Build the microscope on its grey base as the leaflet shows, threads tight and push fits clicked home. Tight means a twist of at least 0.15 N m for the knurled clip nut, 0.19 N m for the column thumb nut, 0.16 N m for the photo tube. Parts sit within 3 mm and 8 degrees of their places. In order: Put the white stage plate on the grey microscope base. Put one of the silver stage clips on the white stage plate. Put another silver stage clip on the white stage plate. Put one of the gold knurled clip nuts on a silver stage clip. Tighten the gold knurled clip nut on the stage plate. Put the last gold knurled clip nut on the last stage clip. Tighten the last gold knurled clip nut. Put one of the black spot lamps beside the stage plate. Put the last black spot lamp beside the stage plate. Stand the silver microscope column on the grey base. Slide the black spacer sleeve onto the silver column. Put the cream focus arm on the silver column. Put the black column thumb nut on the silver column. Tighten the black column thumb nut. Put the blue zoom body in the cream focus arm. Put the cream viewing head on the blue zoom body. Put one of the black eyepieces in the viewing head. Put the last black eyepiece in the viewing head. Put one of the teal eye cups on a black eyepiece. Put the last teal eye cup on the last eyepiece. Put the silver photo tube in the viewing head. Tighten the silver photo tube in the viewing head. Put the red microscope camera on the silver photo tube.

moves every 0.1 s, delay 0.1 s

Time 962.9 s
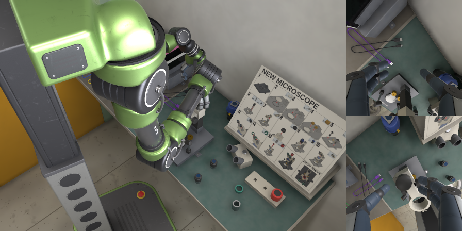C551 R526760480504600503528502404067t500456646i512540647m488540647e487712387 L526774526502600501600498490066t500542645i512459647m488459647e437714476

R539500449517497482500i500514500 L565504455500501497500
R543517444512497481500 L566505455501501497500
R542532445506497482500m500502500 L565507457
R541541448502497483500 L563511460
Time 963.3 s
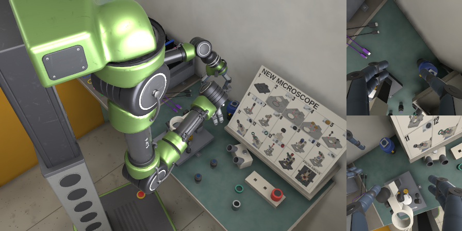C551 R541762462525595522534512407101t500440645i512558647m488559647e476714369 L551776510505600501599496489066t500542645i512459647m488459647e452711479

R540547451499498484500 L553514469499499501500
R539551455497498485500 L541516478499499503500
R537555460497499486500 L524514487499498504500
R535557468497501487500 L512510493499499503500
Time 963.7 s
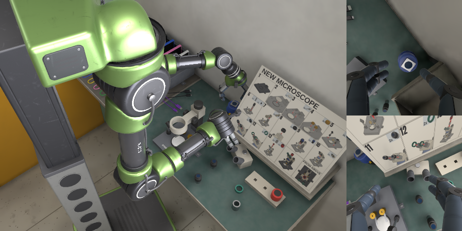C551 R554777448538590521538506408101t500440645i512558647m488559647e472714367 L566781502502600501599498490066t500542645i512459647m488459647e465706480

R528554479498503490500 L504505498
R519546490499504493500
R510533498499504495500
R504521501500503497500
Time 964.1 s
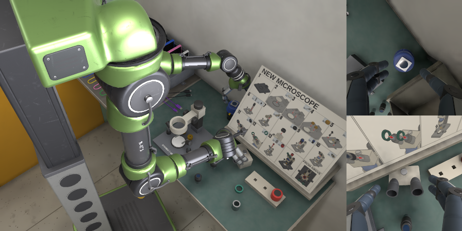C551 R564795441548586519535501406101t500440645i512558647m488559647e476714370 L568783501500600500600500491066t500542645i512459647m488459647e470703481

R501511501
hold
hold
hold
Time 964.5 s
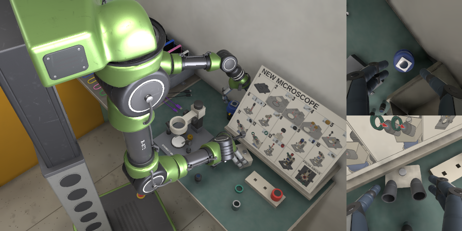C551 R565799442550585518533500406101t500440645i512558647m488559647e478714371 L568783501500600500600500491066t500542645i512459647m488459647e470703481

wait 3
R499499501 L499500500
R498499502
hold
hold
L499499500
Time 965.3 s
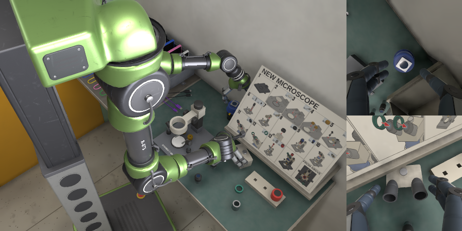C551 R564799442550585518533500406101t500440645i512558647m488559647e478714371 L568783501500600500600500491066t500542645i512459647m488459647e470703481

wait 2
L499507502500499500500
L499516504
L500523504
L500525502500499500500
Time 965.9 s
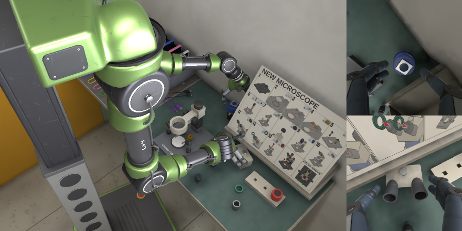C551 R564799442550585518533500406101t500440645i512558647m488559647e478714371 L568787502500600500600500492066t500542645i512459647m488459647e471703481

L499521501
L499515500
hold
hold
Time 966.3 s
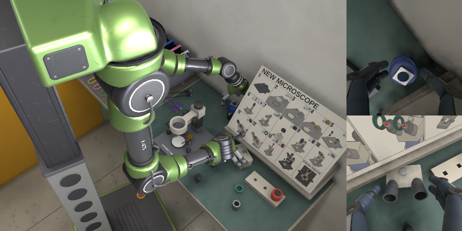C551 R564799442550585518533500406101t500440645i512558647m488559647e478714371 L568794502500600500600500492066t500542645i512459647m488459647e476700483

hold
L499499500
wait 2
Lt500492500i500508500m500508500
Lt500488500i500512500m500512500
Lt500488500i500512500m500512500
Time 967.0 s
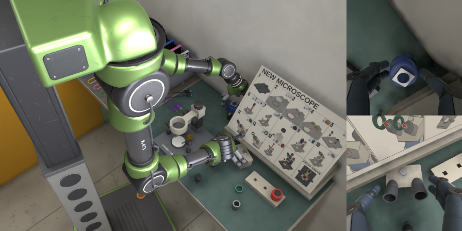C551 R564799442550585518533500406101t500440645i512558647m488559647e478714371 L568794502500600500600500492058t500538645i512462647m488463647e476700483

Lt500496499i500503499m500503499
Lt500487496i500509498m500511497
Lt500475491i500518495m500521494
Lt500469489i500522494m500525493
hold
